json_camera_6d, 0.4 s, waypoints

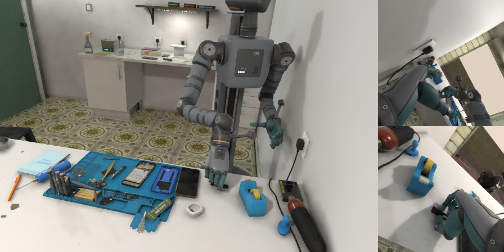R 104 207 873, -6 91 41, -19 40 -90, 4, tips 18 32 107, 18 59 108, 6 44 67, -10 40 60, -21 40 54. L 294 21 1013, -83 5 -56, -51 -46 72, 96, tips 15 12 123, 21 -106 124, 4 -106 125, -13 -107 122, -28 -104 102. Camera 558, 5 -90 -43
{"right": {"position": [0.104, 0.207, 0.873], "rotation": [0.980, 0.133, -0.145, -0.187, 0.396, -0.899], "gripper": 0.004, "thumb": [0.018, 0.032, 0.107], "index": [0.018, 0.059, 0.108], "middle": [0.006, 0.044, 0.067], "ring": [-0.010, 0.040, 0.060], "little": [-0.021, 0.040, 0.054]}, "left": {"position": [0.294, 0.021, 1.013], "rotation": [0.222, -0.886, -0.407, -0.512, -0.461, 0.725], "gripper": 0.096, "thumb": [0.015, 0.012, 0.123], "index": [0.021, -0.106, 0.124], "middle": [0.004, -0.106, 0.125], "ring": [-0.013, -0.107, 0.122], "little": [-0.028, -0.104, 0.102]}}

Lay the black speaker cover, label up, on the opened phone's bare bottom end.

{"right": {"position": [0.105, 0.189, 0.868], "rotation": [0.998, 0.058, 0.009, -0.016, 0.413, -0.911], "gripper": 0.001, "thumb": [0.019, 0.040, 0.103], "index": [0.020, 0.050, 0.103], "middle": [0.006, 0.044, 0.064], "ring": [-0.010, 0.041, 0.058], "little": [-0.021, 0.041, 0.052]}, "left": {"position": [0.294, 0.021, 1.013], "rotation": [0.217, -0.885, -0.411, -0.512, -0.462, 0.724], "gripper": 0.096, "thumb": [0.015, 0.012, 0.123], "index": [0.021, -0.106, 0.124], "middle": [0.004, -0.106, 0.125], "ring": [-0.013, -0.107, 0.122], "little": [-0.028, -0.104, 0.102]}}
